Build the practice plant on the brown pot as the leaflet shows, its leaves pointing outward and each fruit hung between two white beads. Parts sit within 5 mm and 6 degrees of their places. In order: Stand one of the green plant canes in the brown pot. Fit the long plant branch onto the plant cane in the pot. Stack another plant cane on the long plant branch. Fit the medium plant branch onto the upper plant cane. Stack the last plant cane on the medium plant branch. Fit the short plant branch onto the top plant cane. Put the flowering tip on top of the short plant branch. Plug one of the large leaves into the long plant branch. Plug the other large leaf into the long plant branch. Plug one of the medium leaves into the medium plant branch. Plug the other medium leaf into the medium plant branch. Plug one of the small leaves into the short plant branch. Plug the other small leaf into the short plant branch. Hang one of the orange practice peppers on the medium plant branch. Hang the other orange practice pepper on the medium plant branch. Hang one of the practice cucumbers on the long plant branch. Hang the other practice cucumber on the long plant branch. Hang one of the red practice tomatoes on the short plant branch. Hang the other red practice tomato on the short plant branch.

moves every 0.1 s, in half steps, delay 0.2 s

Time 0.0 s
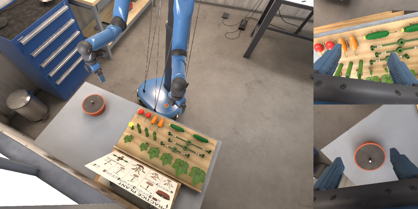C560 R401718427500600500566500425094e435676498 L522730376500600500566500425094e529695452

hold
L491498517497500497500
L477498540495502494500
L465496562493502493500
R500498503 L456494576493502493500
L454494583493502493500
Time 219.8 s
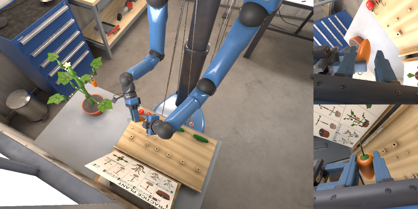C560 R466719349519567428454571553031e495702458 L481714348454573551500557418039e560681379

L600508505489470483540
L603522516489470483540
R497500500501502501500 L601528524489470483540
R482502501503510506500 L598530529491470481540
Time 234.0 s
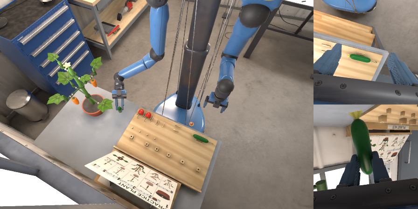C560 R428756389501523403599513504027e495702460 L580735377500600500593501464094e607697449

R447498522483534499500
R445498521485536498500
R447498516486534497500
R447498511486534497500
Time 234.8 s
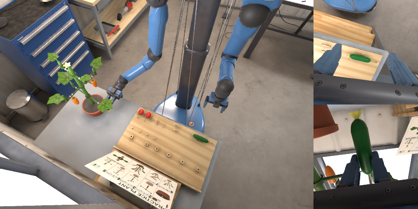C560 R405756395453501412588504453027e490701459 L580735377500600500593501464094e607697449

R486500494496514496500
R496500498
hold
hold
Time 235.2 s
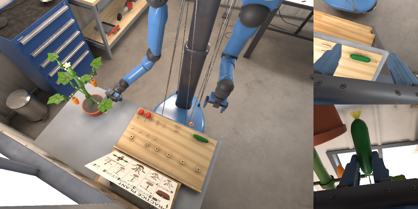C560 R401756393443500418582499443027e490701459 L580735377500600500593501464094e607697449

R497500497
R493502493500498503500
R493506490
R495508491
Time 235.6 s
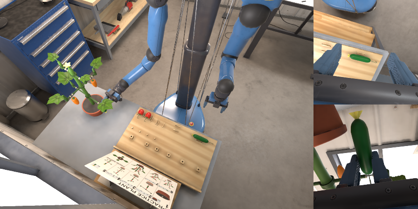C560 R400756393444499417583500444027e488701458 L580735377500600500593501464094e607697449

R497510494
R497510497
R499508499
R500506500
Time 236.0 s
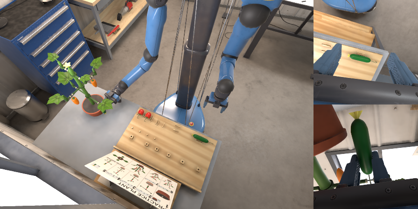C560 R399758391444499417583501444027e484701457 L580735377500600500593501464094e607697449

hold
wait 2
R500500500500500500510
hold
hold
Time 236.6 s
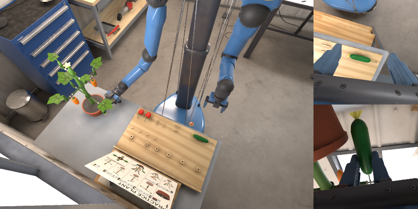C560 R399759391444499417583501444027e483701456 L580735377500600500593501464094e607697449

hold
hold
hold
hold
hold
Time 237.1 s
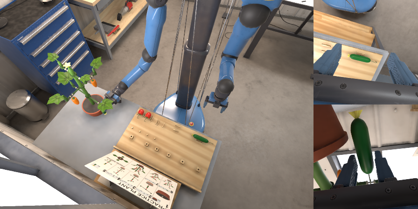C560 R399759391444499417583501444037e483700456 L580735377500600500593501464094e607697449

R505500509 L493512490500512500500
R512500516 L487524480500524500500
R520500528 L484530477500532500500
R527496535500498500500 L483530475501536501460
R537488528497488503500 L483530472501538501460
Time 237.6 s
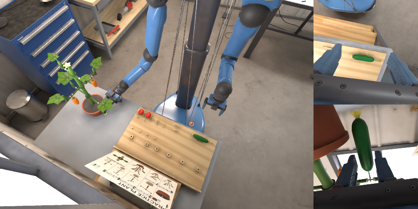C560 R402759395444499417583501444037e487701458 L577739373500600501587500450094e606698445

R546480514493476504500 L484530474500538500460
R557470499488470505500 L484530477499538501460
R563460488486470508500 L484530477499538501462
R569452474483472511500 L485528475500538500500
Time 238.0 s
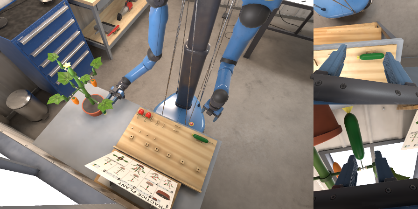C560 R412755398457494410590500457037e492701460 L574746368499600501569501427062e604700440

R576448465478476512500 L487528477500538500500
R578448455476478512500 L487528477499538501500
R577450450474480513500 L487526477497538500500
R571448447474480513500 L487524480497538500500
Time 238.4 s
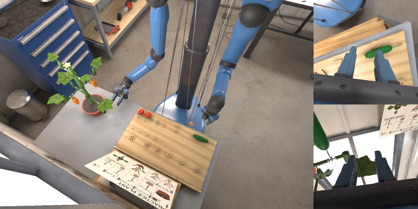C560 R428745391476477406597503474037e497702461 L570753362499600501544502410038e603701435

R570450446473480512500 L487526480500538500500
R569448444473478512500 L487526480500538500500
R566448442474478510500 L487526480497538500500
R563448444477480508500 L489524480497538500500
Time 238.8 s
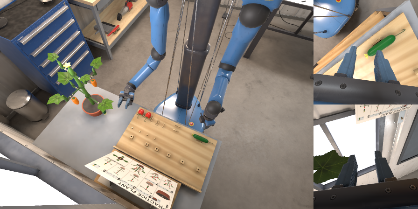C560 R444733379493457410599508488037e496702461 L567759358500600501516501401038e601701430

R560452447479480506500 L489526480500538500500
R551460455481482506500 L488526478500538500500
R541470465486484505500 L485526478500538500500
R522482480491490503500 L485528478500536500500
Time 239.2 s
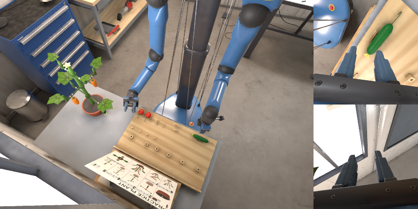C560 R457723368508443418599512501037e493701457 L565765353500600500487500401038e598702425

L487526480500536500500
L488522484500530500500
L491518487500524500500
L495510491499514501500
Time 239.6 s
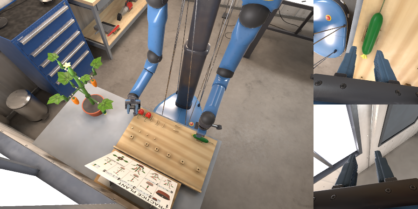C560 R459721365512440421599514505037e491701455 L562771349500600501461501408038e596702420

hold
hold
hold
hold
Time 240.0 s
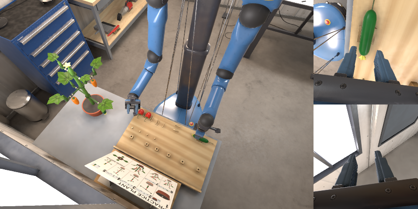C560 R459721365512440421599514505037e491701455 L561772348500600500455500410038e595702419

hold
L501500501
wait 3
L501514501
L503532503
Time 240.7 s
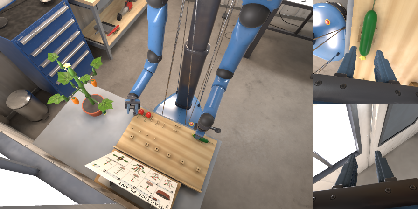C560 R459721365512440421599514505037e491701455 L561772348500600500455500410038e596702419

L503542503
L500540500499500499500
L500532500
L500520500
